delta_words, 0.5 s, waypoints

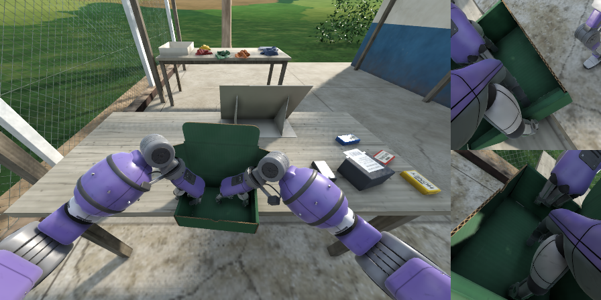R 21 494 258, -1 100 1, -100 -1 10, 48, tips 13 2 124, 14 88 125, 6 44 73, -10 41 65. L -125 467 250, -30 95 3, -95 -30 8, 12, tips 15 -24 124, 17 -59 123, 6 -43 69, -10 -41 61. Base. Head 0 43. Camera 1290, 0 68 73, 100 0 0

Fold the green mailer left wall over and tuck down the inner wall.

R right 1 down 11 near 3 tipnear 1 close 1t501502501i501501500m500500500r500500499 L down 1 cw 1 tipleft 1 close 12t503472491i502512496m500499498r500499498 B500500500
